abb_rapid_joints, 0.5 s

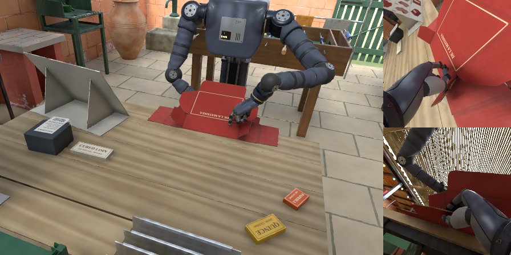R joints 25 12 -108 70 -117 -87 141, 330 109 783, 74 68 0, -1 0 100, 0, tips 14 39 124, 18 51 124, 3 51 125, -13 52 121, -29 50 110. L joints 52 44 -60 95 82 -73 -44, 504 171 828, 0 17 -99, -10 98 17, 0, tips 33 -78 94, 29 -104 123, 6 -41 64, -9 -37 59, -22 -38 55. Torso joints 674. Base. Camera 1536 272 1422, -81 -26 -52, -33 94 5
T_ROB_R: MoveAbsJ [25.1,11.8,-107.9,70.3,-116.7,-86.6,140.8], vmax, fine, tool0;
T_ROB_R: g_MoveTo 0.0;
T_ROB_R: Set_thumb [14.1,38.7,123.8];
T_ROB_R: Set_index [18.2,50.8,124.1];
T_ROB_R: Set_middle [2.9,51.1,125.4];
T_ROB_R: Set_ring [-13.2,51.6,121.0];
T_ROB_R: Set_little [-29.2,50.1,109.8];
T_ROB_L: MoveAbsJ [51.8,44.1,-60.1,95.2,81.8,-72.6,-43.6], vmax, fine, tool0;
T_ROB_L: g_MoveTo 0.0;
T_ROB_L: Set_thumb [32.8,-78.4,94.1];
T_ROB_L: Set_index [29.1,-104.2,122.8];
T_ROB_L: Set_middle [5.5,-40.6,63.6];
T_ROB_L: Set_ring [-9.4,-37.2,58.9];
T_ROB_L: Set_little [-21.8,-37.8,54.9];
Set_torso [673.6];
Set_base [0.0,0.0,0.0];

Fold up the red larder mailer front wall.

T_ROB_R: MoveAbsJ [25.2,11.5,-107.6,69.7,-116.2,-86.8,141.5], vmax, fine, tool0;
T_ROB_R: Set_thumb [15.0,65.7,111.7];
T_ROB_R: Set_index [19.7,38.2,118.6];
T_ROB_R: Set_middle [4.3,42.8,121.2];
T_ROB_R: Set_ring [-12.8,49.4,119.9];
T_ROB_R: Set_little [-26.7,46.2,107.8];
T_ROB_L: MoveAbsJ [52.0,43.5,-61.3,94.3,80.8,-73.9,-44.4], vmax, fine, tool0;
T_ROB_L: Set_thumb [32.7,-77.5,94.0];
T_ROB_L: Set_index [33.3,-100.4,124.2];
T_ROB_L: Set_little [-21.5,-37.5,55.2];
Set_base [0.1,0.0,0.0];
